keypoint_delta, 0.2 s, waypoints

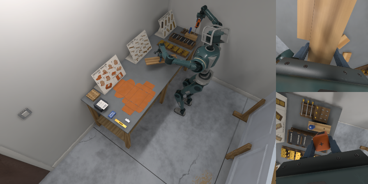R 890 1274 2120, 4 98 21, 99 -1 -14, 42. L 297 1446 1523, -1 100 1, -22 -1 98, 76. Base. Camera 1614, 1 82 57, 100 -1 0

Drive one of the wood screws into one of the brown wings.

R500499499510499500491500502 L500545502503501490498500510 B500500500
